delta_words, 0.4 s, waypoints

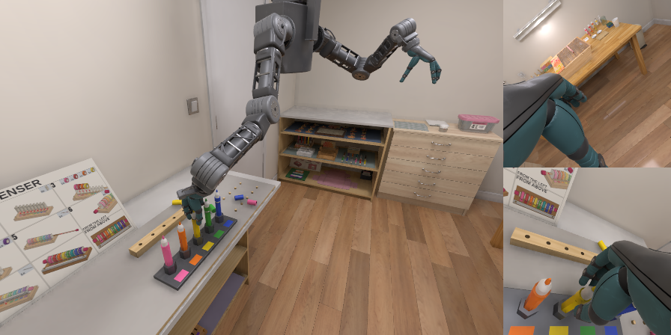R -183 446 572, 1 100 -1, -64 2 77, 29, tips 15 24 125, 25 68 126, 6 68 125, -10 42 58. L 723 93 1053, 0 100 0, -81 0 58, 96, tips 15 12 123, 21 -106 124, 4 -106 125, -13 -107 122. Base. Camera 570, -1 43 90, 100 1 0

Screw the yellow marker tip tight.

R right 0 ccw 47 open 2t500500500i499501500m500502500r500498507 L right 0 B500500500
